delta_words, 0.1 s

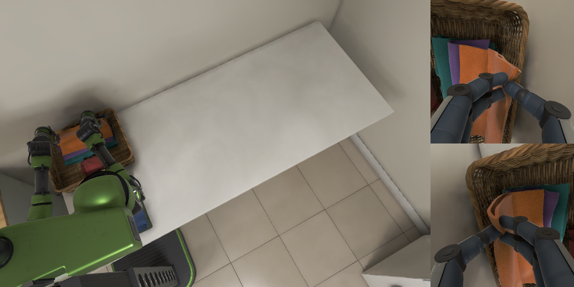R -649 1396 668, -13 93 35, 34 37 -87, 0, tips 0 -10 144, 12 4 146, -12 3 145. L -846 1390 583, -16 93 34, -40 -37 84, 0, tips 0 11 144, 12 -1 145, -12 -2 146. Base. Camera 1560, -3 93 36, 100 3 0

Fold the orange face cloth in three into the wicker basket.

R right 1 down 10 near 4 tipaway 0t500528483i500478487m500478487 L right 2 down 6 near 4 tipaway 0 open 1t500472484i500522487m500523487 B500500500
